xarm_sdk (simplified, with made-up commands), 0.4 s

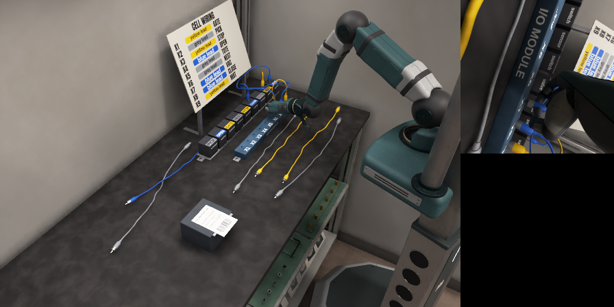R 680 -10 51, 70 -56 -45, 62 78 1, 0, tips 14 36 105, 18 58 108, 6 45 63. Base. Camera -352 1096 1027, 59 -50 -63, -64 -77 0
arm.set_servo_cartesian([680.4, -9.8, 51.4, 178.9, 63.4, 140.4])
arm.set_gripper_position(4)
arm.move_thumb(13.8, 36.1, 105.3)
arm.move_index(18.4, 58.2, 107.6)
arm.move_middle(6.5, 45.0, 63.0)
base.move(0.0, 0.0, 0.0)

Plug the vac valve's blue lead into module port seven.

arm.set_servo_cartesian([678.2, -10.8, 34.9, 179.6, 63.0, 140.9])
arm.set_gripper_position(0)
arm.move_thumb(15.8, 49.5, 97.9)
arm.move_index(22.4, 40.4, 95.6)
arm.move_middle(6.5, 45.0, 63.1)
base.move(-0.1, 0.0, 0.0)
